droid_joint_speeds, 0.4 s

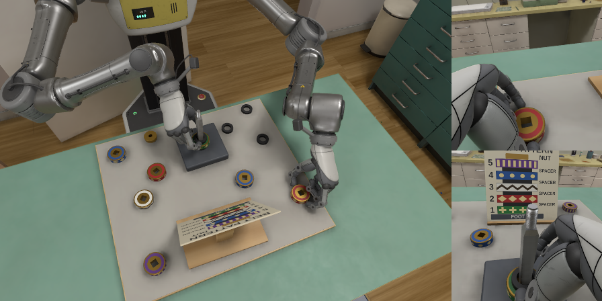R joints 65 38 -47 112 -142 91 -76, 626 -3 890, 21 45 -87, 91 -41 1, 23, tips 15 21 122, 18 72 124, 7 48 72, -11 45 64. L joints 58 42 -45 77 54 -54 61, 849 202 840, 9 -49 -86, -98 -18 0, 33, tips 14 -17 124, 16 -84 125, 7 -47 80, -11 -43 71. Torso joints 581. Base. Camera 1077 -111 1561, -49 20 -84, 34 94 3

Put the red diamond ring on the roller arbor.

[-0.08, 0.37, 0.21, 0.09, 0.31, -0.17, -0.28, 0.56, -0.009, -0.036, 0.029, -0.003, 0.042, 0.019, 0.000, -0.001, 0.017, 0.000, -0.004, 0.014, 0.00, 0.00, 0.00, -0.01, 0.01, 0.00, -0.01, 0.73, 0.001, -0.003, -0.001, 0.000, 0.012, -0.001, 0.000, 0.000, 0.000, 0.000, 0.000, 0.000, -0.001, 0.000, 0.000, 0.000]
